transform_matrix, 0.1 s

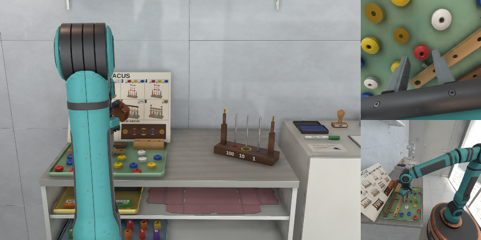R 563 228 48, 0 0 -100, 25 97 0, 38. Camera -659 -412 599, 91 27 -31, 28 -96 0
matrix: -0.968 0.252 0.003 0.563 0.252 0.968 -0.001 0.228 -0.003 0.000 -1.000 0.048; gripper: 0.038

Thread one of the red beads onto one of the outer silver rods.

matrix: -0.968 0.252 0.003 0.563 0.252 0.968 -0.001 0.229 -0.003 0.000 -1.000 0.045
